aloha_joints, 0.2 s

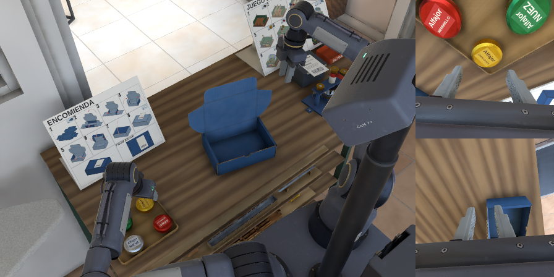R joints 51 50 86 74 -64 102 -53, 513 -334 225, 2 11 -99, -97 25 1, 30. L joints 65 64 86 105 -79 72 -7, 488 258 77, 24 -25 -94, 72 70 0, 69. Torso joints 540. Base. Camera -222 480 1150, 55 -36 -76, -59 -81 -3
[1.126, 1.119, 1.498, 1.841, -1.376, 1.260, -0.128, 0.62, 0.886, 0.876, 1.509, 1.289, -1.120, 1.779, -0.928, 0.27, 0.540, 0.000, 0.000, 0.000]

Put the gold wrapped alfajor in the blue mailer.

[1.125, 1.134, 1.476, 1.841, -1.396, 1.242, -0.129, 0.62, 0.885, 0.876, 1.509, 1.288, -1.121, 1.779, -0.929, 0.27, 0.540, 0.000, 0.000, 0.000]
